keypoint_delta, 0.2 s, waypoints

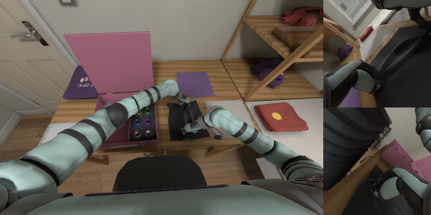R 144 578 190, 0 100 0, -100 0 -4, 0, tips 15 38 102, 18 49 104, 4 48 104. L 138 578 359, 0 100 0, -100 0 -4, 0, tips 16 -37 102, 19 -47 104, 4 -48 104. Base. Head -3 52. Camera 589, 0 85 52, 100 0 0

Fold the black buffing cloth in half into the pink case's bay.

R500502500501500500501500500t501515493i498487495m500494498 L500502500500500500500500500t499485493i498512495m500505498 B500500500 E499500
